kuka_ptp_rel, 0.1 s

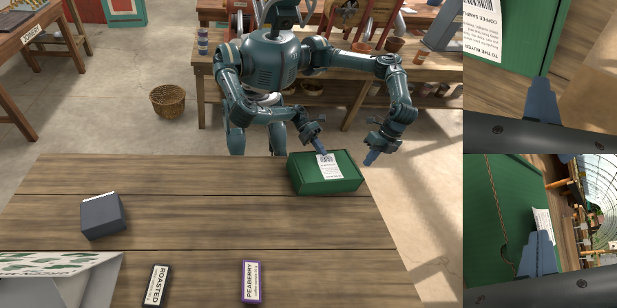R joints 88 6 -112 113 7 -91 27, 482 70 103, 94 20 -29, 30 -5 95, 0. L joints 106 32 -107 68 -66 75 24, 596 177 141, 10 -23 -97, 16 96 -22, 0. Torso joints 310. Base. Camera 1027 -518 828, -64 23 -73, 29 96 5

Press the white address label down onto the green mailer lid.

R: PTP_REL {A1 -0.07, A2 0.05, A3 -0.03, A4 0.57, A5 -0.08, A6 -0.54, A7 0.05}
R: GRIP(0.0)
L: PTP_REL {A1 -0.12, A2 -1.15, A3 0.02, A4 1.23, A5 -0.38, A6 -0.90, A7 2.27}
L: GRIP(0.1)
